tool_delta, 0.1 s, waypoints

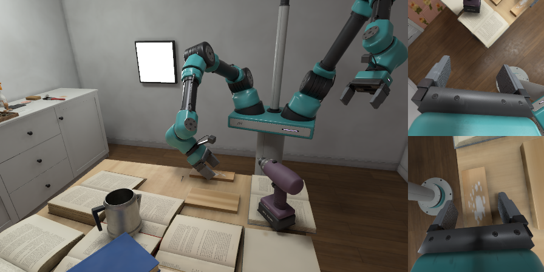R 21 501 812, 69 71 -17, -23 0 -97, 82. L 509 229 776, -57 74 -36, -39 15 91, 94. Camera 572, -1 40 91, 100 2 0

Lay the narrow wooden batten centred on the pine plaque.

R496500509499500500500
